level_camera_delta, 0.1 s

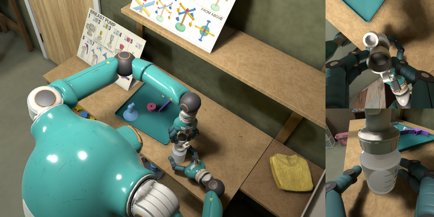R 136 1133 627, -53 31 79, 83 0 56, 68, tips 0 -43 145, 12 42 147, -12 43 146. L 137 1011 630, -1 100 0, 100 1 8, 35, tips 0 27 145, 12 -25 146, -12 -24 146. Base. Camera 1176, 5 79 61, 100 -6 0

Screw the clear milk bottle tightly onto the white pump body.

R500500500500500500502t500498500i500501500m500501500 L500500500501450500485t500477493i500519494m500516495 B500500500
